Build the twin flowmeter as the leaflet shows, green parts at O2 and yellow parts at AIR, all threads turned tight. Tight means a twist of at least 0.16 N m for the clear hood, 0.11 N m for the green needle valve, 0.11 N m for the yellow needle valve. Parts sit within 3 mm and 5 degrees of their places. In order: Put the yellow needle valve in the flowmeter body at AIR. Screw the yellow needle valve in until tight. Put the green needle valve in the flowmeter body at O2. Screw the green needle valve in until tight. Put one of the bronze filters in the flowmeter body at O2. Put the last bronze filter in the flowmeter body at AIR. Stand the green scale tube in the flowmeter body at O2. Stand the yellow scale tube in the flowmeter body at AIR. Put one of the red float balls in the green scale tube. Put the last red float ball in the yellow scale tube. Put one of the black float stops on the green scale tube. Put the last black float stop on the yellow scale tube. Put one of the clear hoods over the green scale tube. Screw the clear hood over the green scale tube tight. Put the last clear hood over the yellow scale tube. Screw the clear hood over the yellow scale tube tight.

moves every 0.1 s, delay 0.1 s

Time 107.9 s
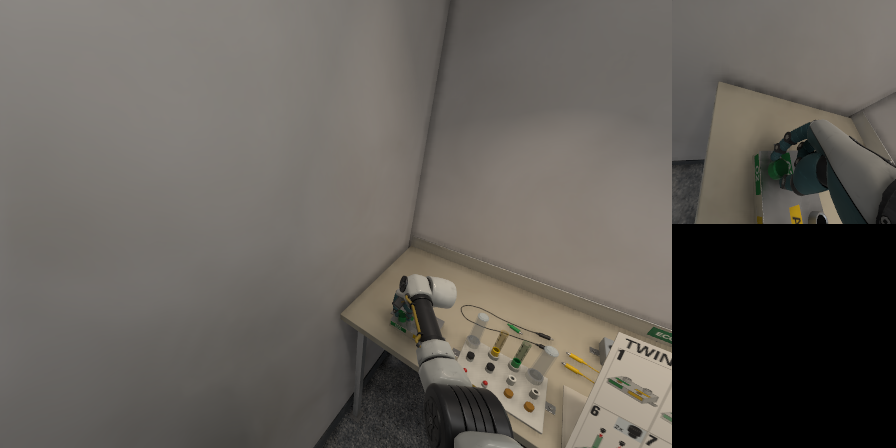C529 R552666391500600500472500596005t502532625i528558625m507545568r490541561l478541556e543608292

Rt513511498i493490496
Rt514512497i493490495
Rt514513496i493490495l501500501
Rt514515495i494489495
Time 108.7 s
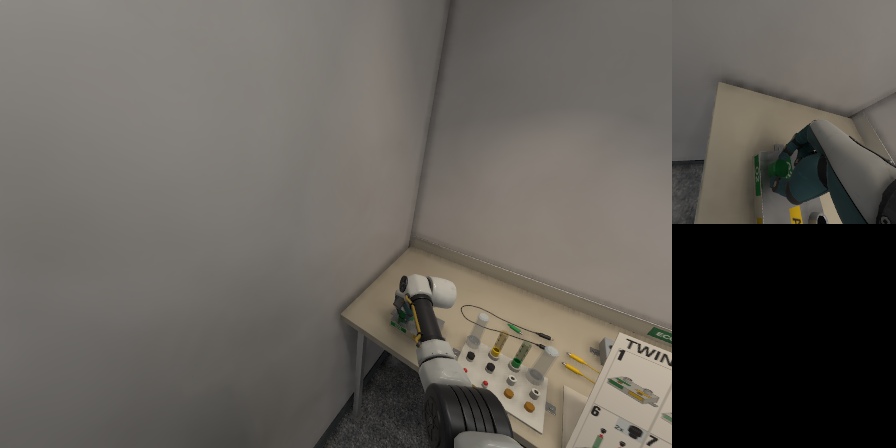C529 R552666391500600500472500596013t516526625i515564625m507545569r490541562l479541557e543608292

Rt501496500i499505500
Rt497497500i502503500
Rt491499500i509501500
Rt484504500i514496500
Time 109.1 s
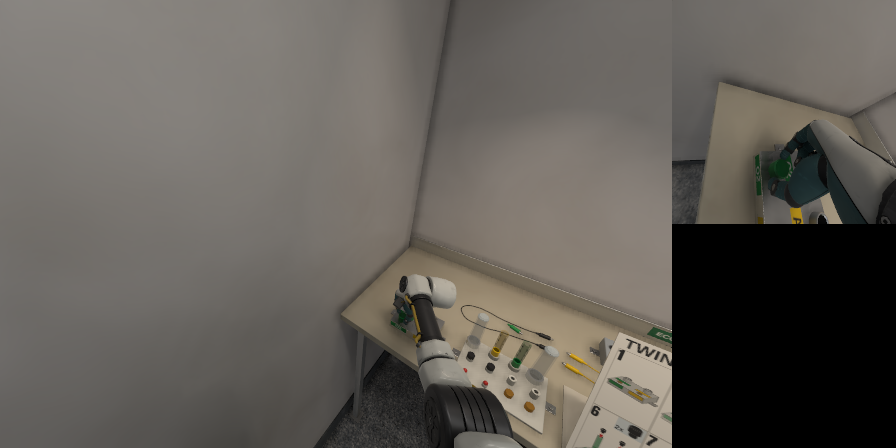C529 R552666391500600500472500596019t513523624i518569626m507545569r490541562l479541557e543608292

Rt484508500i515493500
Rt491509500i508492500
Rt502511499i500489498
Rt510514499i493486497
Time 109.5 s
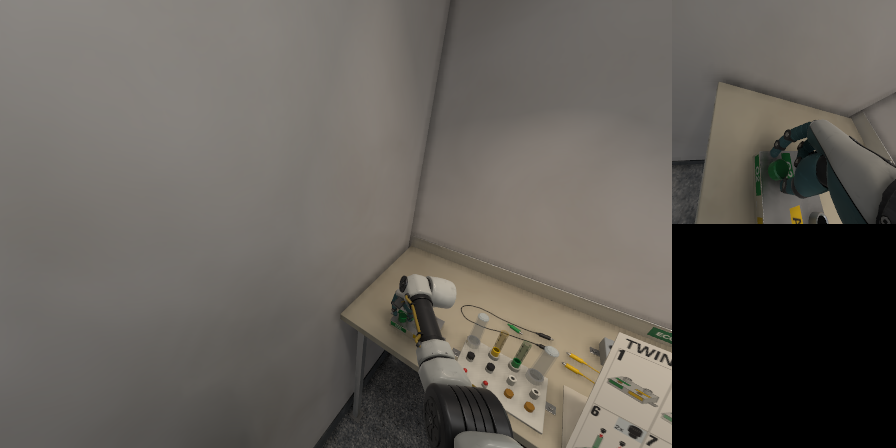C529 R552666391500600500472500596005t499532625i531559625m507545569r490541562l479541557e543608292

Rt511514498i492486495
Rt513509500i494491497
Rt513509499i494491496
Rt514510498i494491496
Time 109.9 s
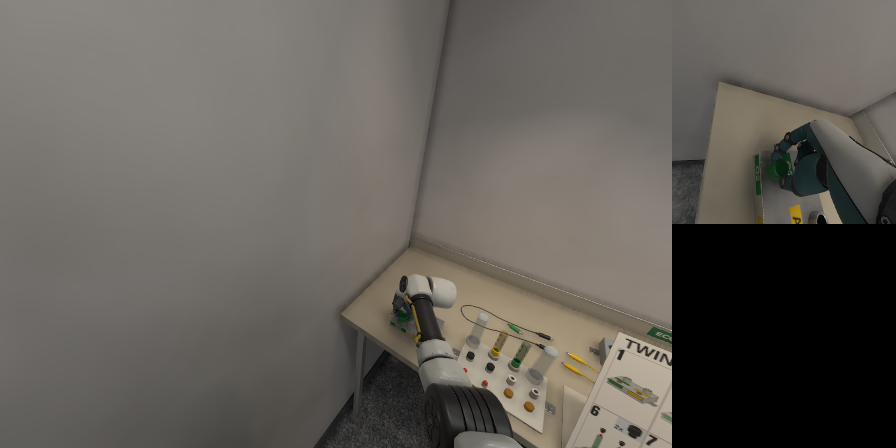C529 R552666391500600500472500596005t502531625i528558625m507545569r490541562l479541557e543608292

Rt514511497i493491495
Rt514512496i493490495
Rt514514496i493489495
Rt513515495i495488495
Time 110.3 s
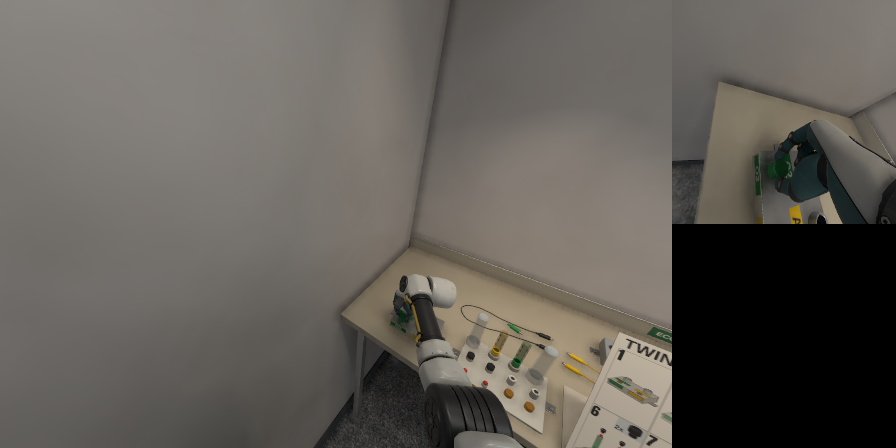C529 R552666391500600500472500596011t509528625i521563625m507545569r490541562l479541557e543607292

Ri497487495
Rt509517495i499486496
Rt504499499i498502500
Rt502496499i498505500
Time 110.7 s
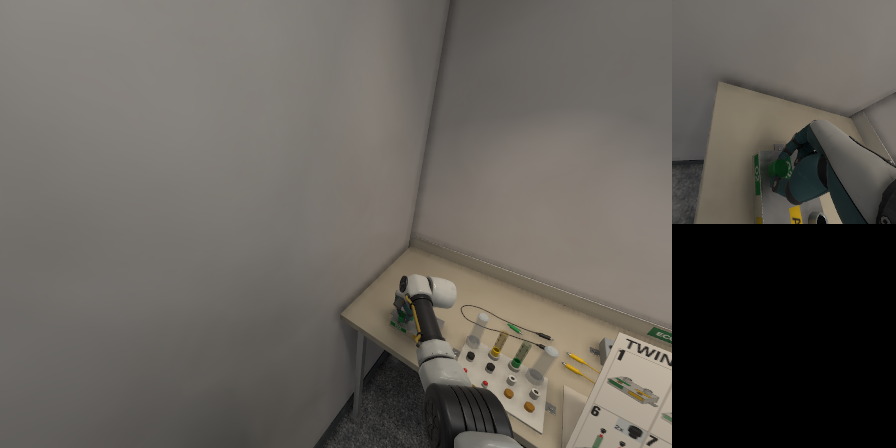C529 R552666391500600500472500596013t516527625i516565625m507545569r490541562l479541557e542608292

Rt500496500i500505500
Rt493498500i505502500
Rt486502500i512498500
Rt483507500i515493500
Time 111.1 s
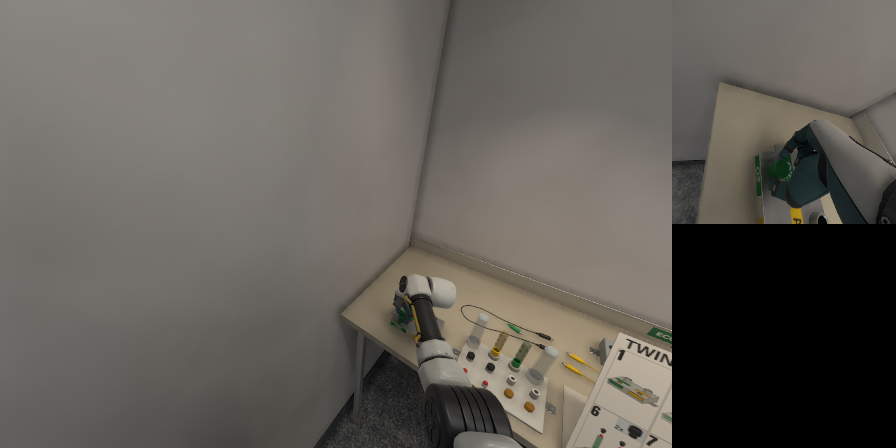C529 R552666391500600500472500596018t510524624i521568625m507545569r490541562l479541557e543608292

Rt488508500i512492500
Rt498510500i504491499
Rt507513499i496488497
Rt511514499i492486496
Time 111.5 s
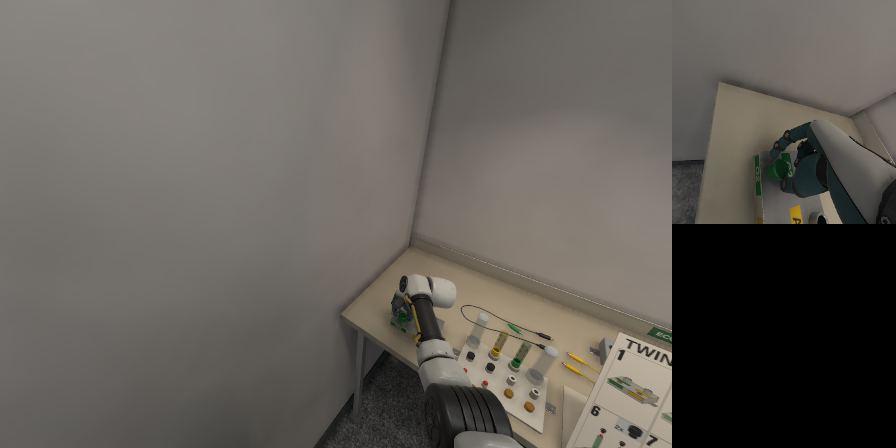C529 R552666391500600500472500596004t500532625i530557625m507545569r490541562l479541557e543608292

Rt512510499i493490497
Rt513509499
Ri494491496
Rt513511497i494491495
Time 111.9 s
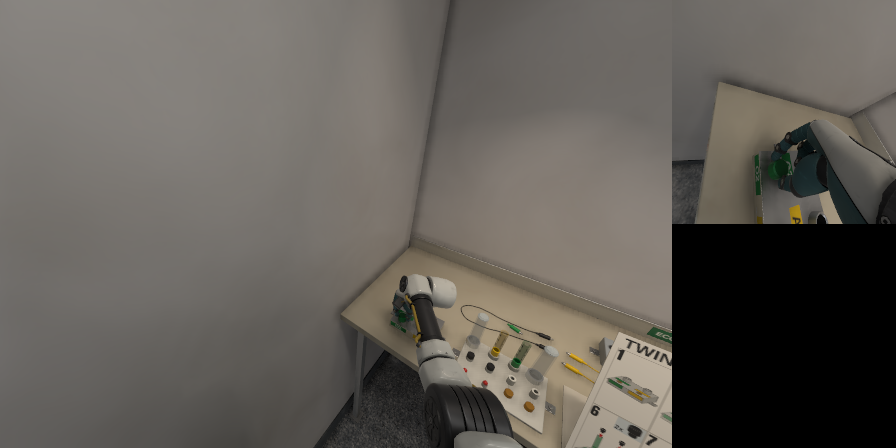C529 R552666391500600500472500596006t504530625i527558625m507545569r490541562l479541557e543607292

Rt513512496i493490495
Rt514513495i493490495
Ri494488496
Rt511516496i495487496
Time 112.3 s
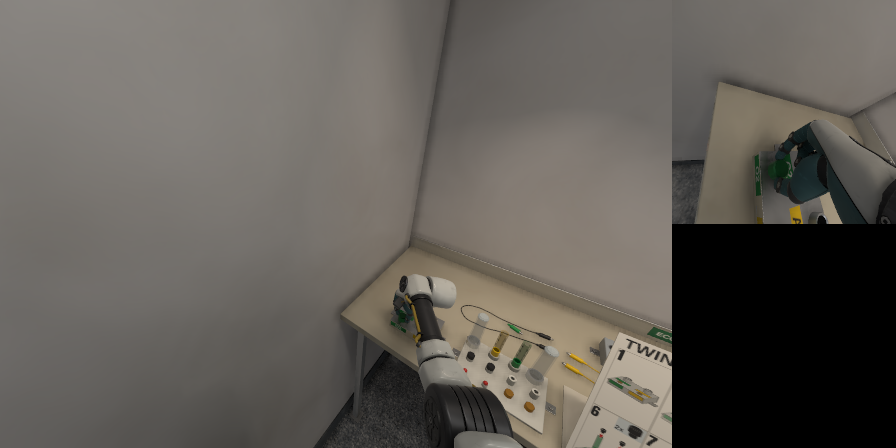C529 R552666391500600500472500596012t511527625i520563625m507545569r490541562l479541557e543608292

Rt510517496
Rt504500500i497502500
Rt502497500i499504500
Rt501496500i500505500
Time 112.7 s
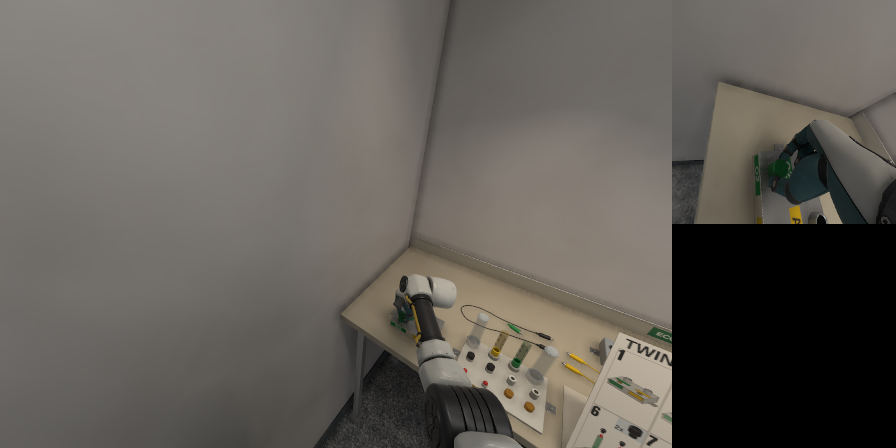C529 R552666391500600500472500596015t517525625i515566626m507545569r490541562l479541557e543608292

Rt496497500i503503500
Rt489500500i510500500
Rt484505500i515495500
Rt485508499i515492499
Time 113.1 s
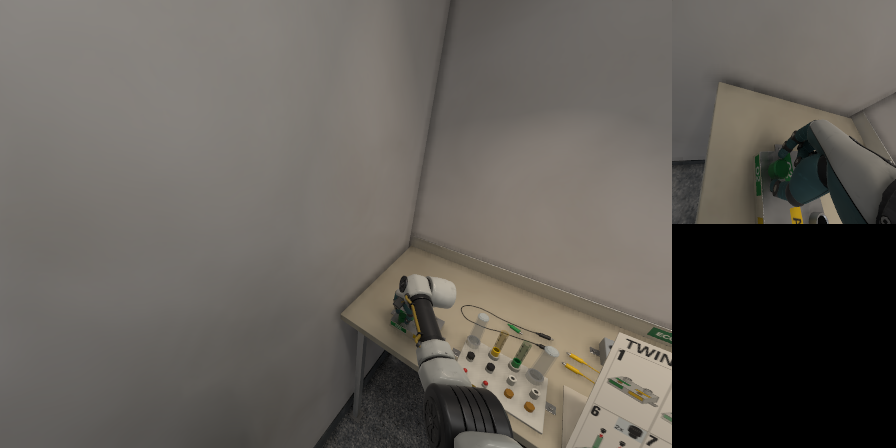C529 R552666391500600500472500596017t507524625i525567626m507545569r490541562l479541557e543608292

Rt493509499i507491499
Rt503512499i498489498
Rt510514499i492486497
Rt513510500i492489497
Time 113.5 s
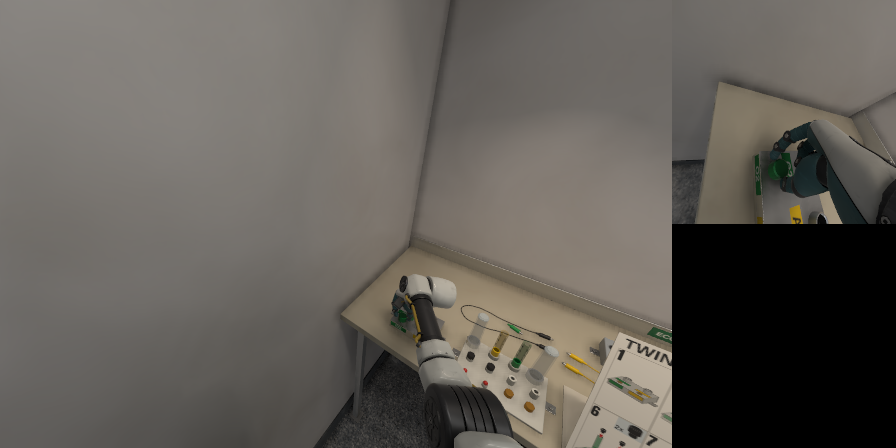C529 R552666391500600500472500596003t501533625i530557625m507545569r490541562l479541557e543608292

hold
Rt513510499i494491496
Rt513511497i494491495
Rt513512496i493490495
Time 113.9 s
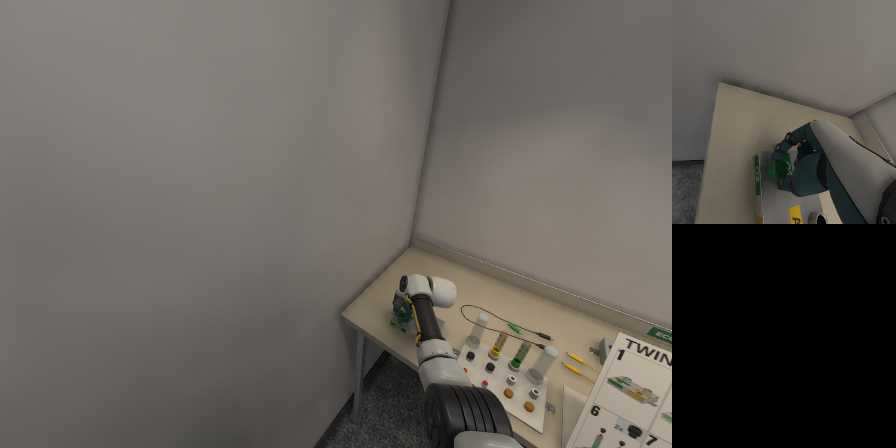C529 R552666391500600500472500596007t505530625i527559625m507545569r490541562l479541557e543607292

Rt513513496i493490495
Rt512514495i494488495
Rt511516495i495487495
Rt510516495
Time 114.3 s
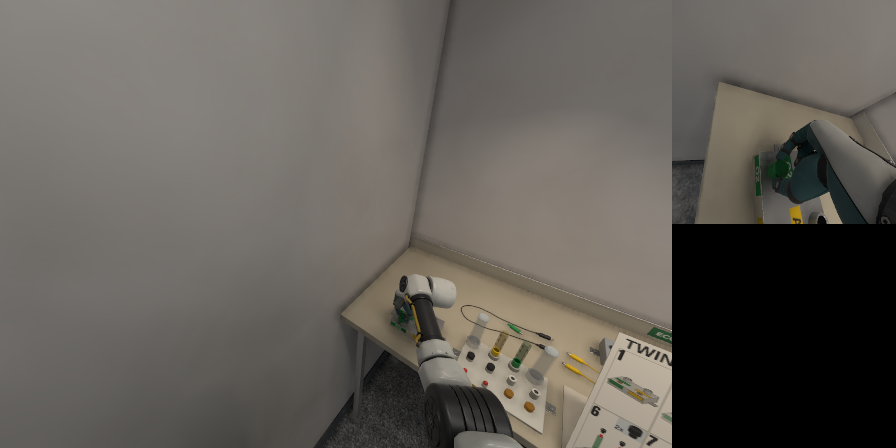C529 R552666391500600500472500596012t513527625i518563625m507545569r490541562l479541557e543608292

Rt504501499i497501500
Rt502498499i499503500
Rt501496499i500505500
Rt498497500i501504500
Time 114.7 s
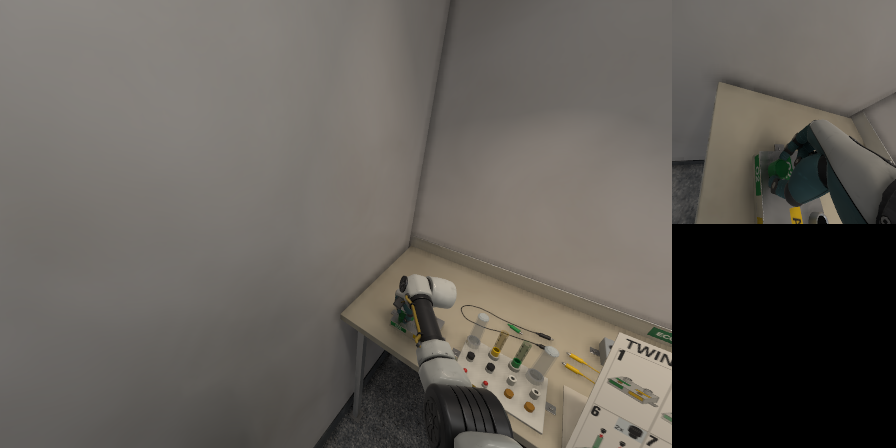C529 R552666391500600500472500596016t517525624i515567625m507545569r490541562l479541557e543608292

Rt491499500i507501500
Rt485503500i513497500
Rt483507500i515493500
Rt490509500i510492500
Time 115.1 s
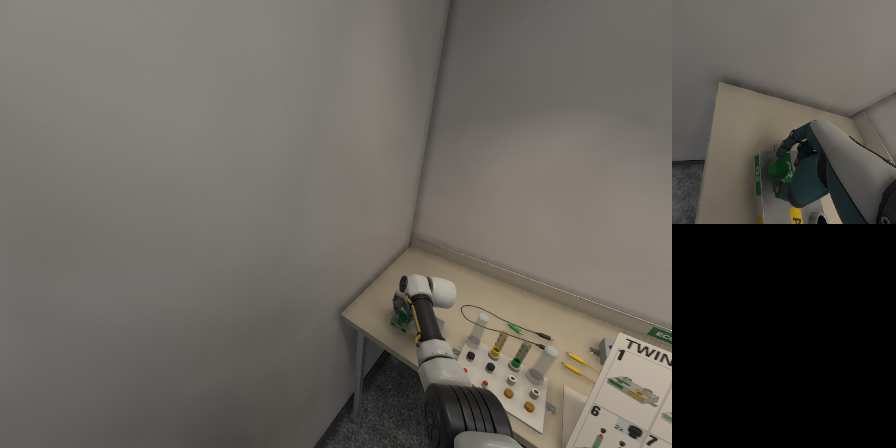C529 R552666391500600500472500596015t503526624i528566626m507545569r490541562l479541557e543608292

Rt500511500i502490499
Rt508514499i494487497
Rt512515498i492486495
Rt512509500i494491497
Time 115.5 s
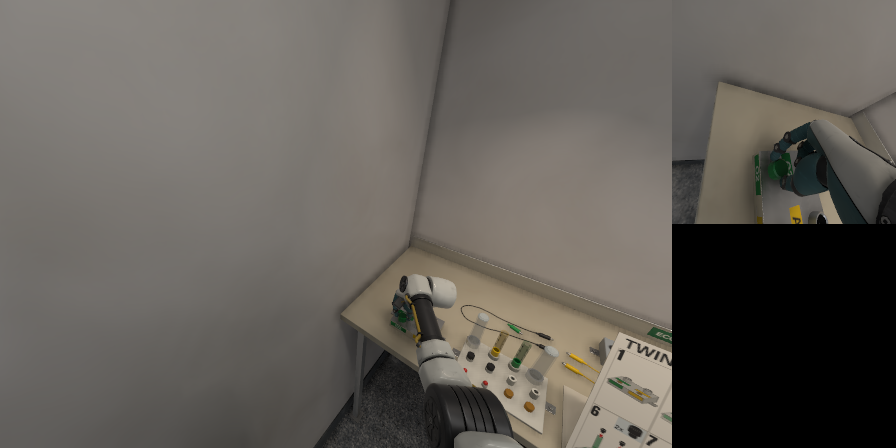C529 R552666391500600500472500596002t501534624i529557625m507545569r490541562l479541557e543608292

Rt513508499
Ri494491496
Rt514510497i493490495
Rt514512496i492490495
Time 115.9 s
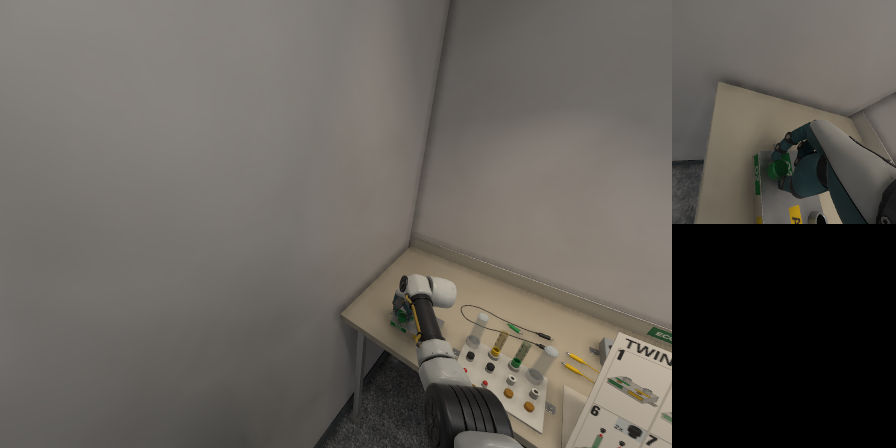C529 R552666391500600500472500596007t504530625i526560625m507545569r490541562l479541557e543607292

Rt514513496i493489495
Rt513515495i494488495
Rt512516495
Ri498486496
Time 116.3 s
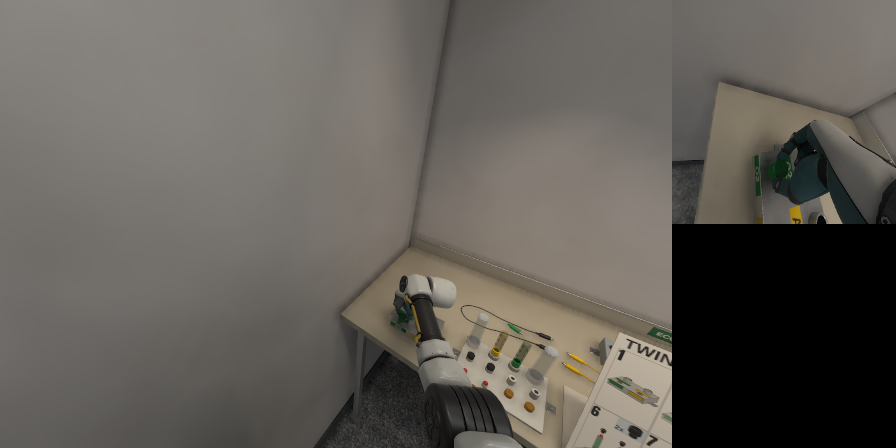C529 R552666391500600500472500596012t513527625i517564625m507545569r490541562l479541557e543608292

Rt504499500i498502500
Rt503496500i499505500
Rt500496500
Rt495497500i505503500
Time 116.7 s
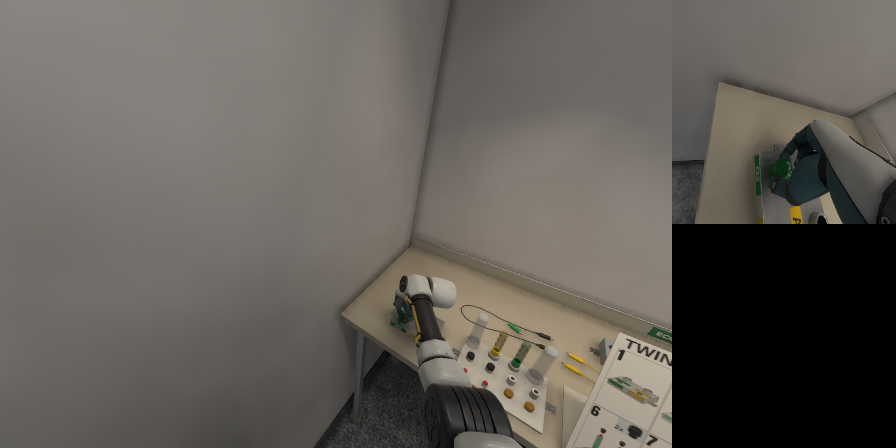C529 R552666391500600500472500596017t517524625i515568625m507545569r490541562l479541557e543608292

Rt487501500i511499500
Rt483506500i515494500
Rt486508500i513492500
Rt495510499i505491499
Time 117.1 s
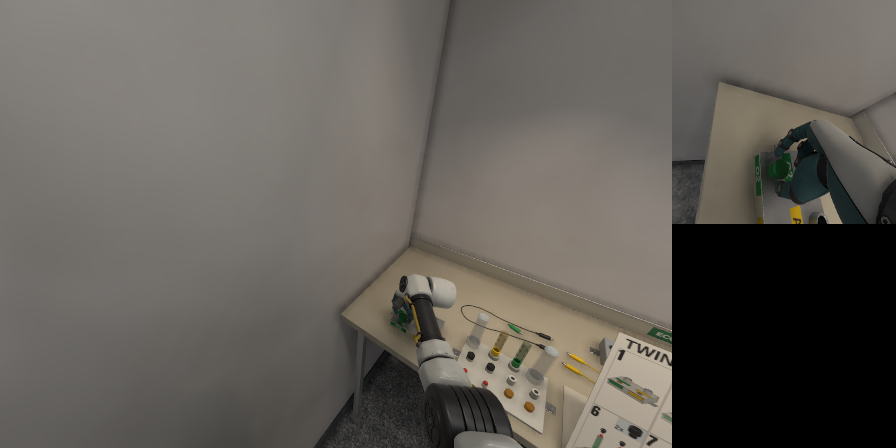C529 R552666391500600500472500596012t500527625i530564626m507545569r490541562l479541557e543608292

Rt505513499i496488498
Rt511515498i492486496
Rt513509500
Rt513508499
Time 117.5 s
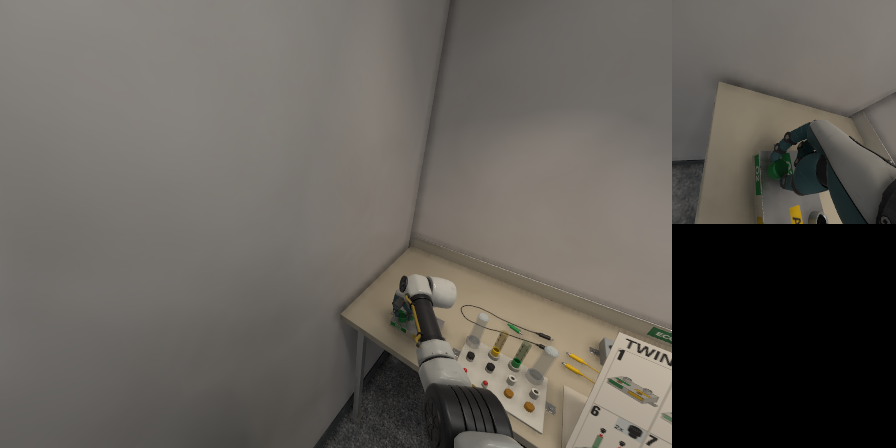C529 R552666391500600500472500596002t501534625i529557625m507545569r490541562l479541557e543608292

Ri494491496
Rt513510498i493491496
Rt514511497i492491495
Rt515512496i493490495
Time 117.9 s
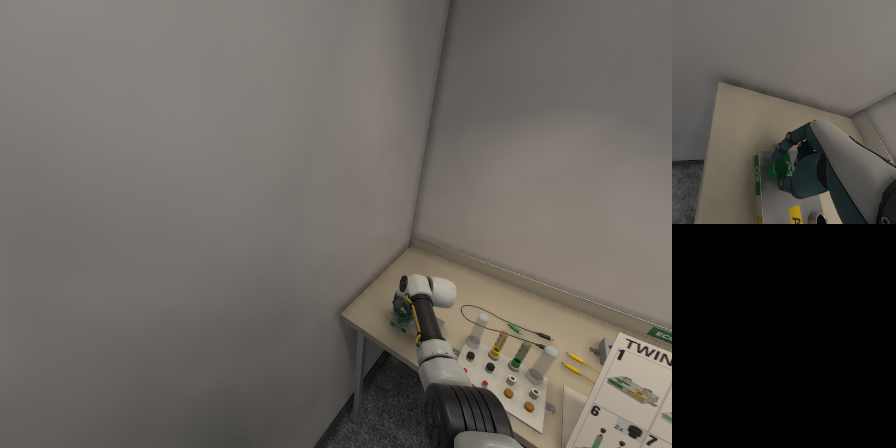C529 R552666391500600500472500596008t505529625i525561626m507545569r490541562l479541557e543607292

Rt514514495i494488495
Rt514515496i495487496
Rt513516496i497487496
Rt509500500i496502500
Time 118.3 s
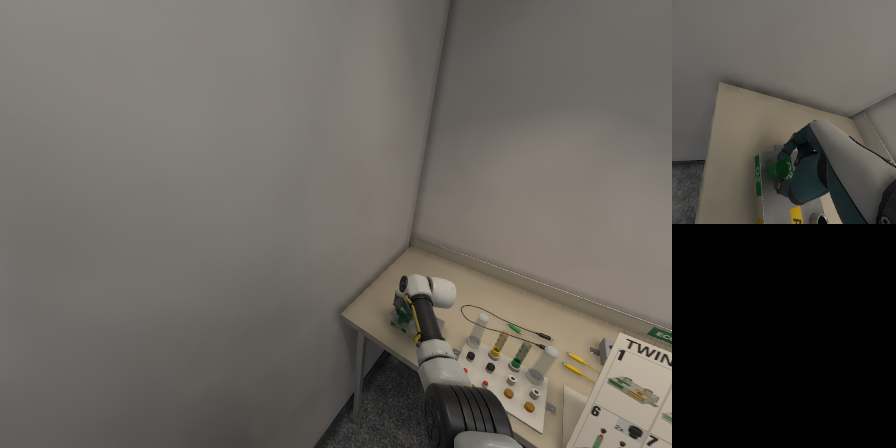C529 R552666391500600500471500596012t508527624i517563625m507545569r490541562l479541557e543608292

Rt509497500i498505500
Rt508496500i498506500
Rt500497500i502504500
Rt491499500i509500500
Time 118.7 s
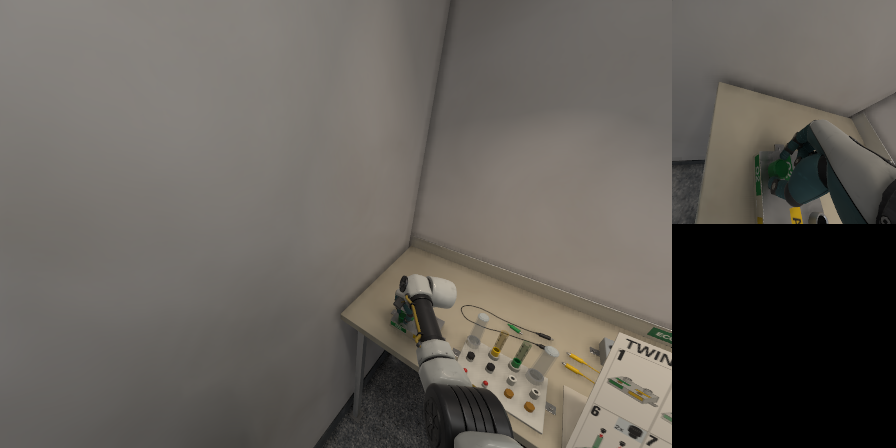C529 R552666391500600500472500596019t517523625i515569626m507545569r490541562l479541557e543608292

Rt484504500i514496500
Rt484508500i515492500
Rt491509500i508492500
Rt501511499i499489498
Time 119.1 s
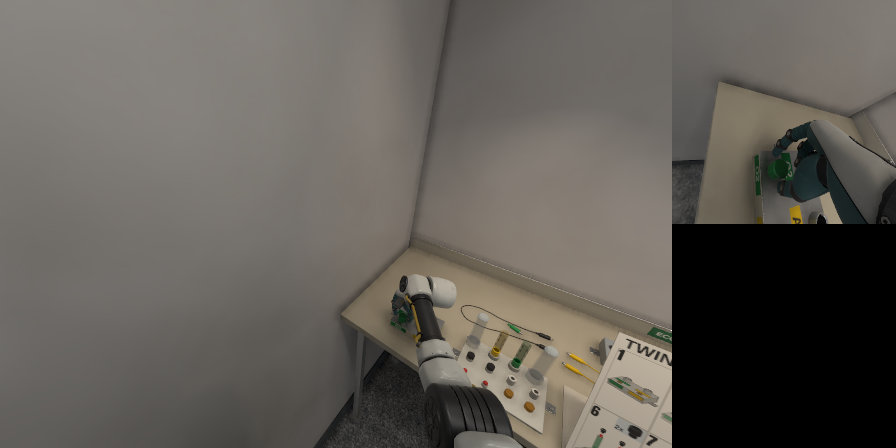C529 R552666391500600500472500596009t499529625i532562626m507545569r490541562l479541557e543608292

Rt509514498i493486496
Rt511514498i492486495
Rt513509500i494491497
Rt513509499
Rt514510498i494491496
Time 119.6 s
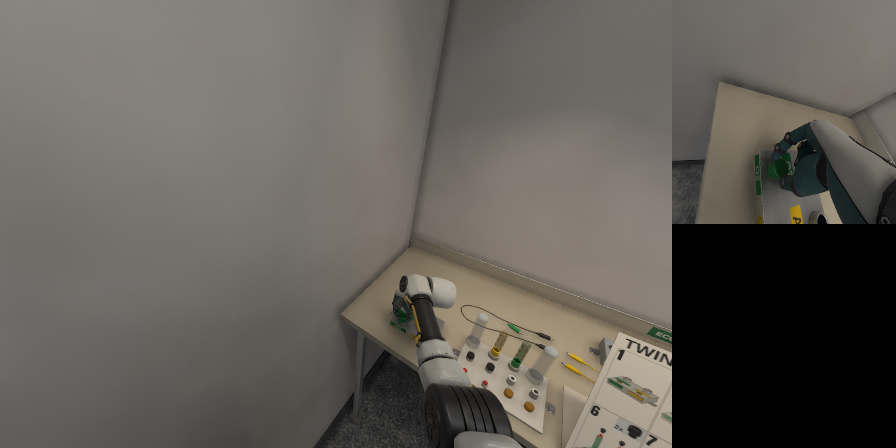C529 R552666391500600500472500596004t501532625i528557625m507545569r490541562l479541557e543608292

Rt515510497i493491495
Rt516511497i492491495
Rt518511497i493490496
Ri494489496
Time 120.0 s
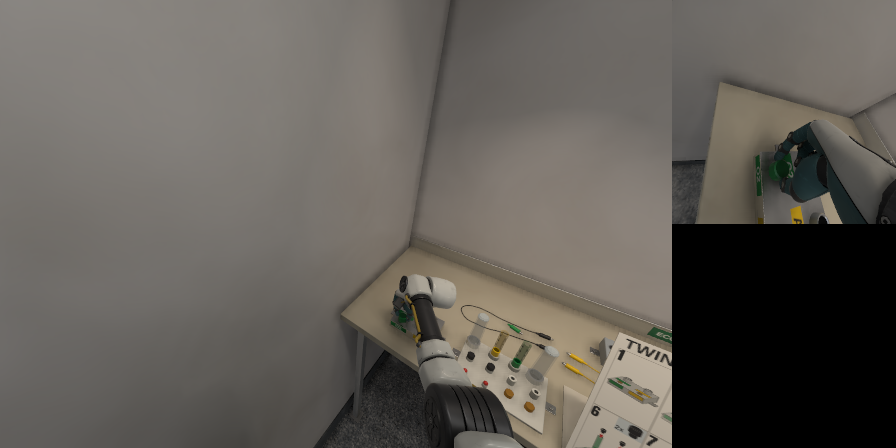C529 R552666391500600500471500596008t502530624i521560625m507545569r490541562l479541557e543607292

Rt518514496
hold
Rt515497501i497505500
Rt515495501i497508500
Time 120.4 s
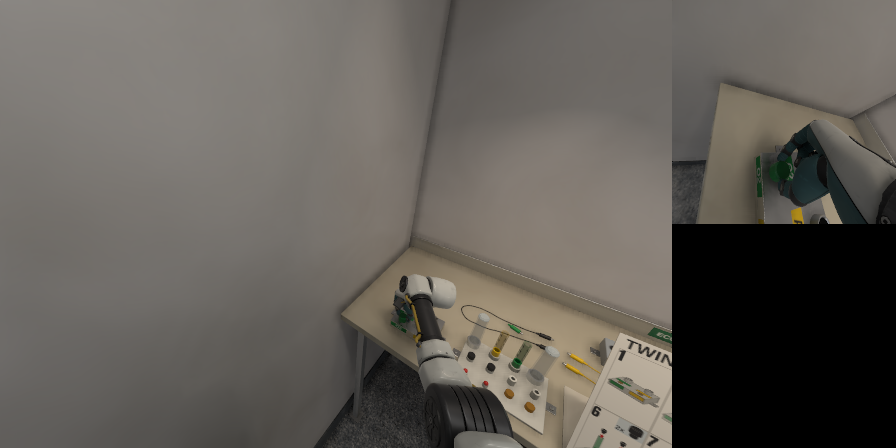C529 R552666391500600500471500596013t507526624i517563625m507545569r490541562l479541557e543608292

Rt509496500
Rt496498500i505503500
Rt487502500i512498500
Rt483507500i515493500
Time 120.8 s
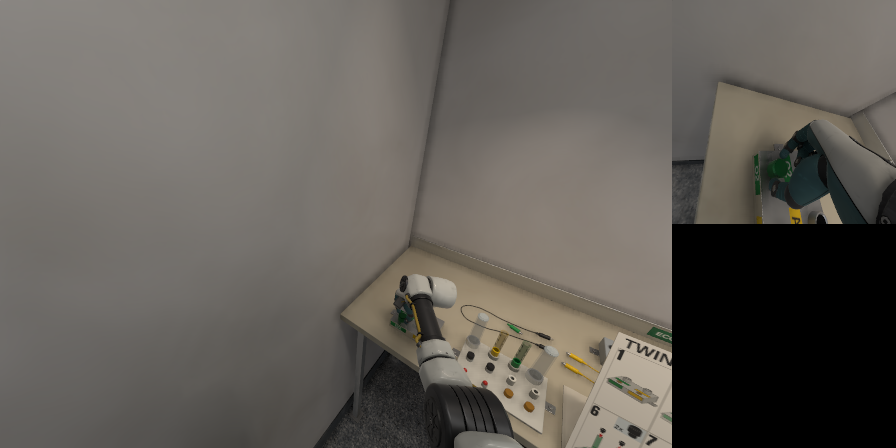C529 R552666391500600500472500596019t510523624i521569625m507545569r490541562l479541557e543608292

Rt487509500i511492500
Rt497510500i503491499
Rt507513500i496488498
Rt511514498i492485496
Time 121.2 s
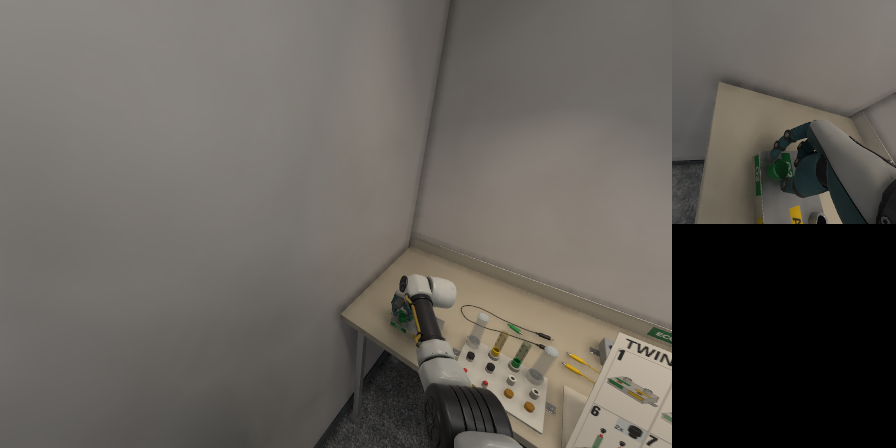C529 R552666391500600500472500596002t501534625i530557625m507545569r490541562l479541557e543608292

Rt512508499i494490497
Rt512508499
Rt513508499i494491496
Rt514509498i493491496
Rt516510497i493491495
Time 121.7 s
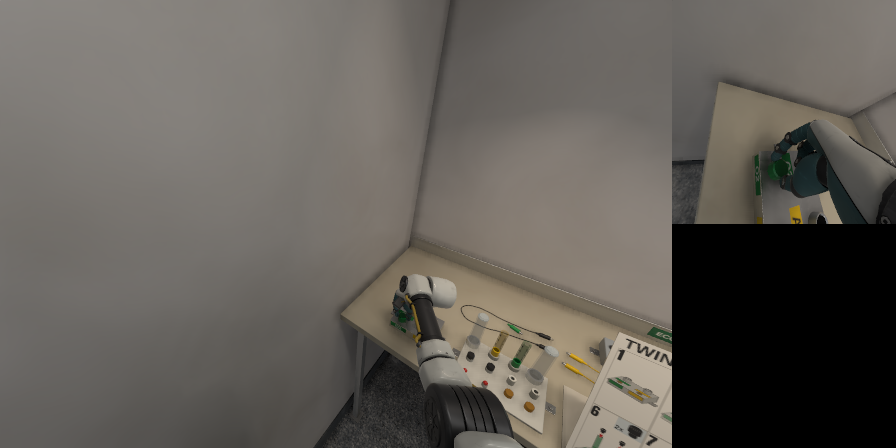C529 R552666391500600500472500596003t501533624i527558625m507545569r490541562l479541557e543608292

Rt517511497i493491496
Rt518513497i494491496
Rt518514497i494490496
Rt515516496
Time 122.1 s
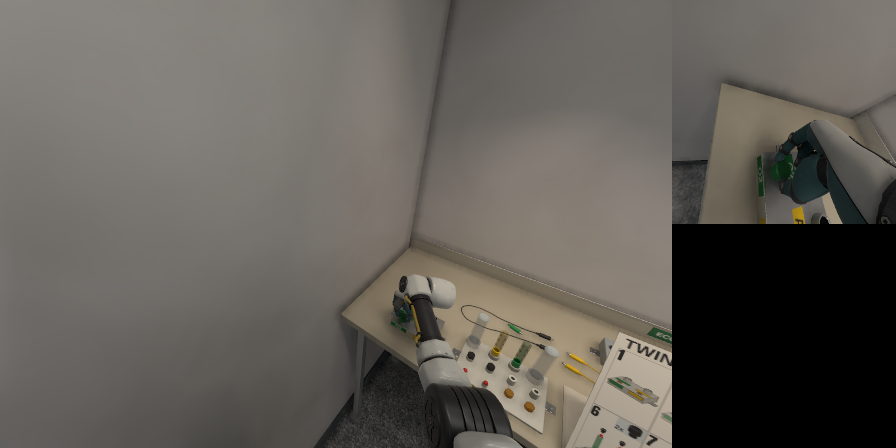C529 R551666391499600499471500596009t509528625i520559625m507545569r490541562l479541557e543608293

Rt504513496i498492497
Rt498500499i499501500
Rt497489501i498511502
Rt497488501i498512502
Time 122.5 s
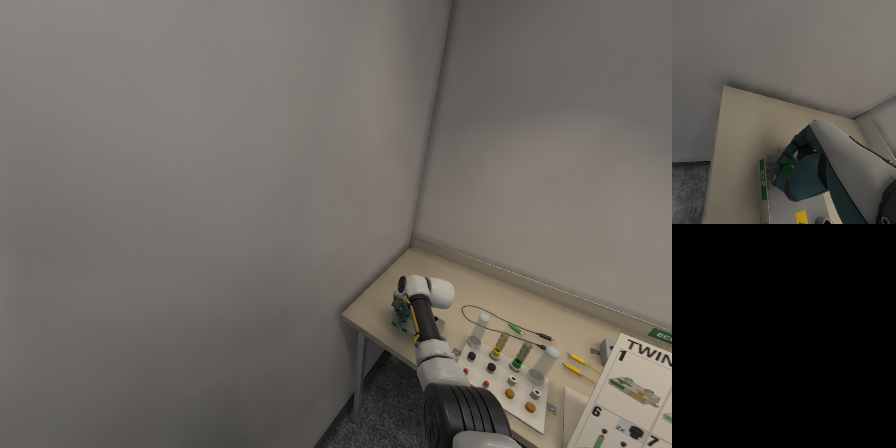C529 R551666391499600499471500596003t520533623i516558624m507545569r490541562l479541557e543608292

hold
Rt497496500i500503500
hold
hold
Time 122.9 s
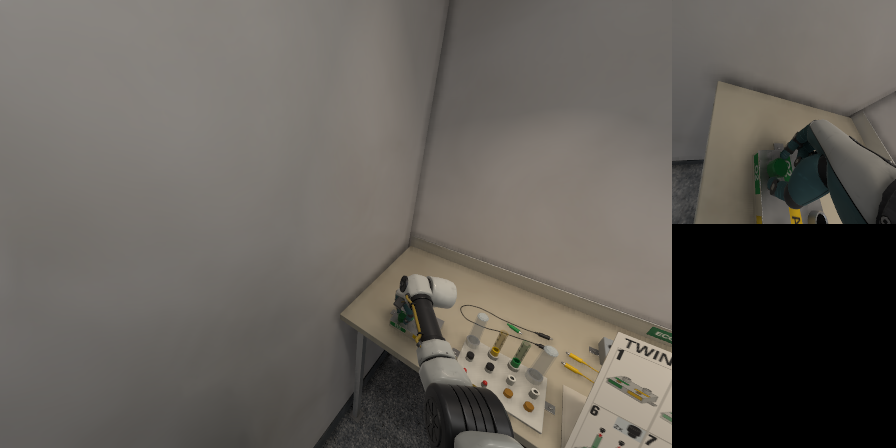C529 R552666391500600500472500596019t517523624i515569626m507545569r490541562l479541557e542608292

Rm500500501
Rt499501500i500501500m499499504r500500502l500499501
Rr500499503l500500502
Rt499496500i500506500m499499503r500500502l500500502
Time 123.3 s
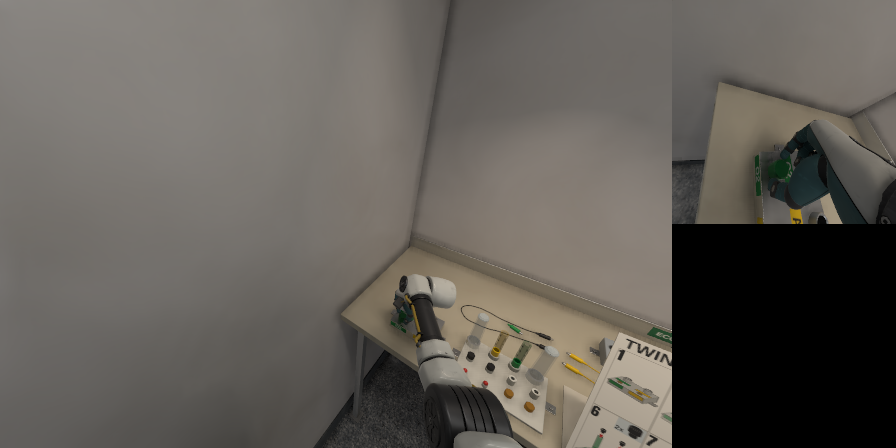C529 R552666391500600500472500596019t516523624i515570625m506544572r490540563l479540557e543608292

Rm500500502r500500502l500500501
Rl500499501
hold
R499497499
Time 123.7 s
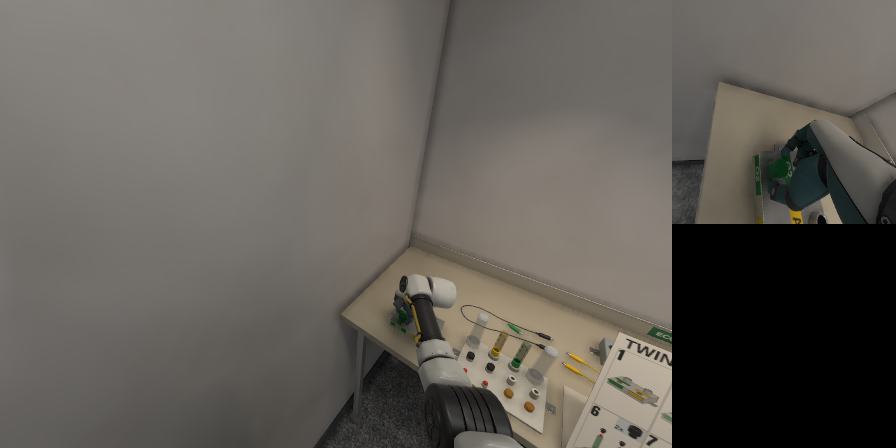C529 R552666391500600500472500596026t515519624i515575626m506544574r490540566l478539559e543608292

R499493499
R500488498
R504482493501500498500
R510479486501500495500
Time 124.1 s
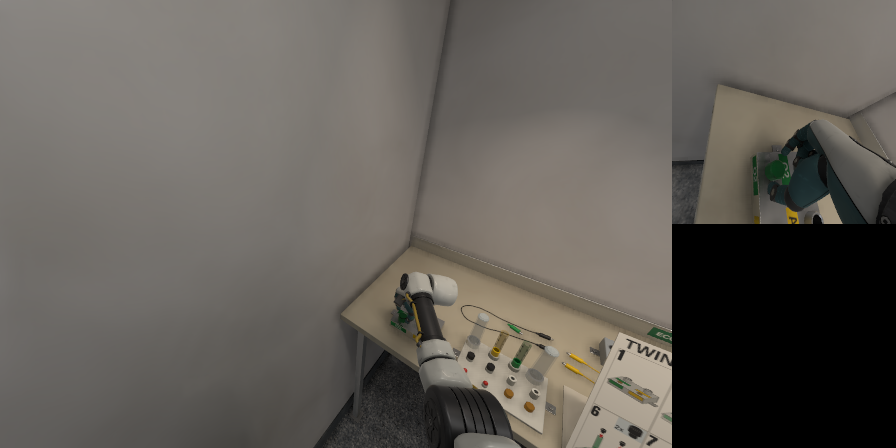C529 R553662390501600500472500596026t515519624i515575626m506544574r490540566l478539559e542610291

R520482476502500493500
R528487467503500491500
R533493462503500490500
R534496461503500489500
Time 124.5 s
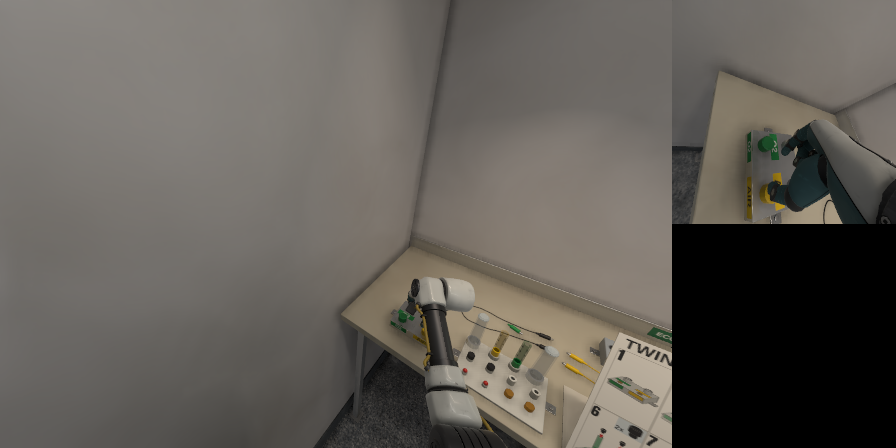C529 R565656378513599504472499596026t515519624i515575626m506544574r490540566l478539559e544622279

R534500461503500487500
R533502462503500487500
R534503462504500486500
R534504462504500486500
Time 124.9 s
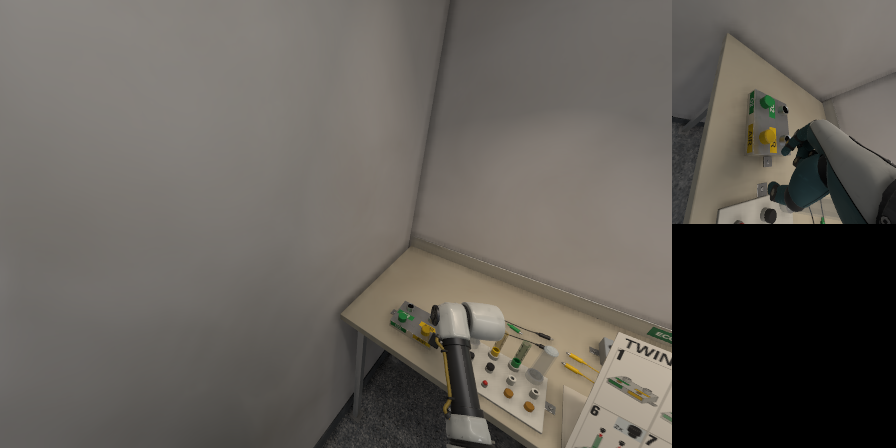C529 R580657363531595510472499596026t515519624i515575626m506544574r490540566l478539559e549632264

R534506461504500487500
R533507462503500488500
R534508462503500488500
R533509464503501489500
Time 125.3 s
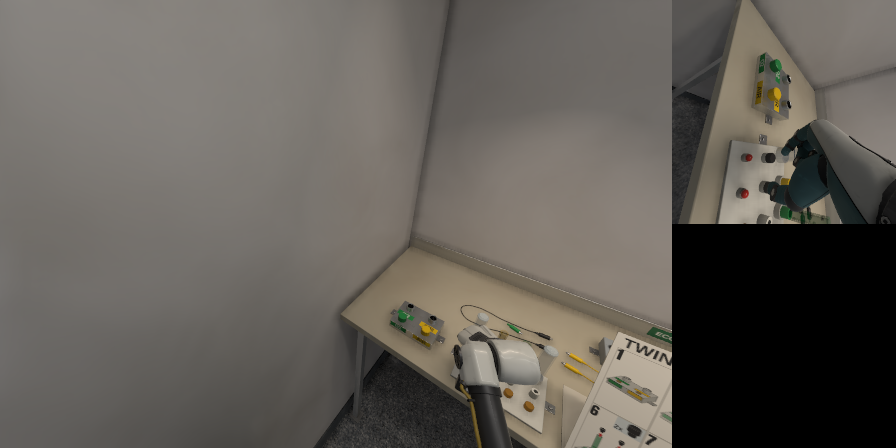C529 R595660347548587514472500596026t515519624i515575626m506544574r490540566l478539559e557638245

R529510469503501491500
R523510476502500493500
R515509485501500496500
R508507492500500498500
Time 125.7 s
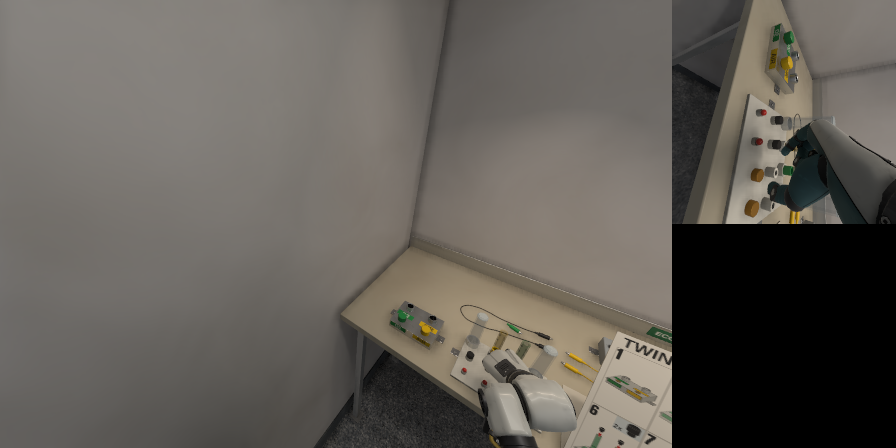C529 R605665337556581517472499596026t515519624i515575626m506544574r490540566l478539559e564638232

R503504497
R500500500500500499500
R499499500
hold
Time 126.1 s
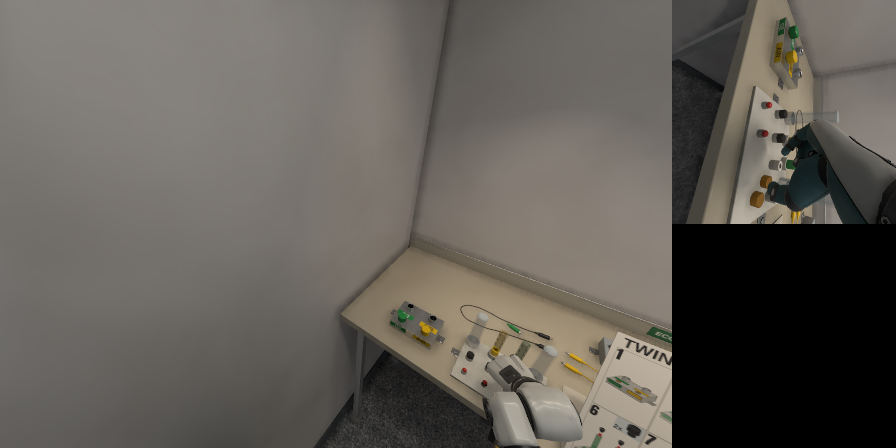C529 R607666336557580517472500596026t515519624i515575626m506544574r490540566l478539559e565638230

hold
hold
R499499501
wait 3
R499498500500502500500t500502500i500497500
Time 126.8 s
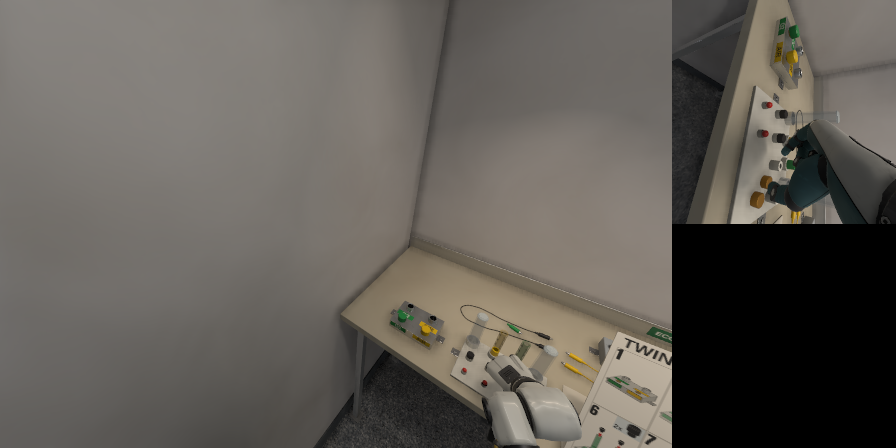C529 R607666336557580517472500596026t515519624i515575626m506544574r490540566l478539559e565638231

R500497501500504500500t500507500i500493499m500500498r500500499l501500499
R501497501500507500500t500502500i500498500m500500499r500500501l501500500
R502496502500511500500t500507499i500493499m500500499r500500499l500500499
R503497502500515500500t500501500i500498500m500500501r500500501l500500501
